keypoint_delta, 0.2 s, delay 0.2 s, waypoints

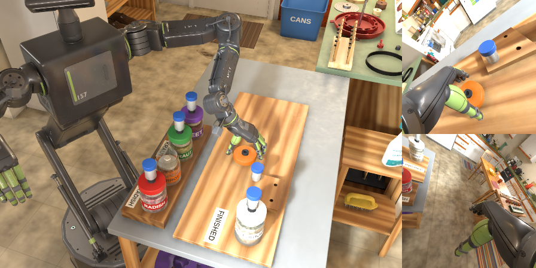R -445 710 609, 0 100 0, 65 0 -76, 96, tips 15 -12 123, 21 106 124, 4 106 125, -13 107 122, -28 104 102. L 146 950 932, 0 100 0, -99 0 17, 95, tips 15 9 124, 21 -102 125, 4 -102 125, -13 -102 122, -28 -101 104. Base. Camera 991, 0 68 74, 100 0 0

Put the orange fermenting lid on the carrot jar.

R500500500500500501500499501 L500511500496500501505500499t500500500i501500500m500500500r500500499l500501501 B500500500
